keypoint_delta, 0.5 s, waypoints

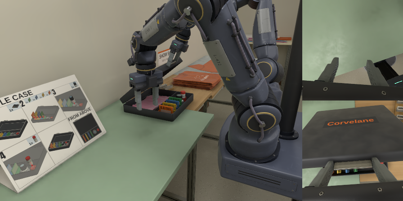R 101 249 1162, -34 92 18, 48 0 88, 80. L -26 312 749, -1 100 0, 84 0 55, 58. Base. Camera 514, -1 37 93, 100 4 0

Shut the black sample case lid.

R539589479545514498526514463 L500500499 B500500500
